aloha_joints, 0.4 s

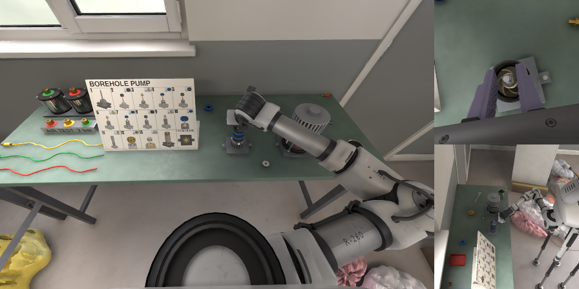R joints 80 89 -84 130 -116 74 55, 725 -99 143, 59 -2 -81, -3 -100 0, 23. Torso joints 610. Base. Camera 246 -1 596, 63 -1 -78, -2 -100 0
[1.393, 1.545, -1.460, 2.272, -2.027, 1.290, 0.959, 0.21, 0.610, 0.000, 0.000, 0.000]

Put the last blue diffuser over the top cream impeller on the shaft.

[1.393, 1.550, -1.451, 2.270, -2.017, 1.294, 0.956, 0.21, 0.610, 0.000, 0.000, 0.000]
